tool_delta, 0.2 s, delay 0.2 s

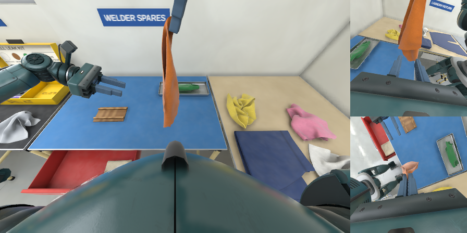R 0 77 323, -27 96 3, 22 3 98, 2. L -188 251 321, 93 36 1, 0 0 -100, 33. Base. Head 0 52. Camera 1337, 0 78 62, 100 0 0

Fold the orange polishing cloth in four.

R499501500496484519498 L493501507499501500500 B500500500
